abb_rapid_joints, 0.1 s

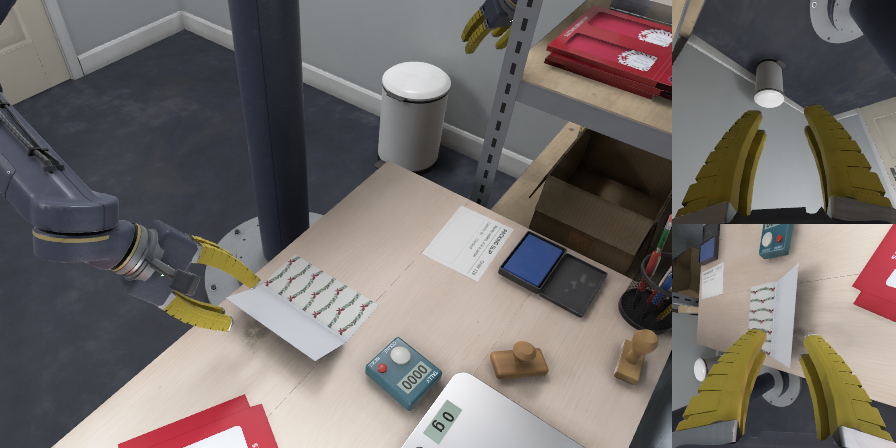R joints 59 35 -78 69 127 -64 4, 670 -158 806, 4 66 -75, 49 -67 -56, 47. L joints 35 87 -81 132 112 -98 76, 134 459 845, -55 -2 -83, 3 -100 0, 53. Camera 1158 -138 1434, -68 17 -71, 25 97 0
T_ROB_R: MoveAbsJ [59.1,35.4,-78.1,68.5,126.9,-64.3,3.9], vmax, fine, tool0;
T_ROB_R: g_MoveTo 47.0;
T_ROB_L: MoveAbsJ [35.2,87.3,-80.6,131.6,111.9,-97.6,75.8], vmax, fine, tool0;
T_ROB_L: g_MoveTo 52.6;

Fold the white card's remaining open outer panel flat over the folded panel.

T_ROB_R: MoveAbsJ [58.5,35.0,-78.3,68.6,125.7,-63.5,3.7], vmax, fine, tool0;
T_ROB_R: g_MoveTo 46.3;
T_ROB_L: g_MoveTo 52.0;
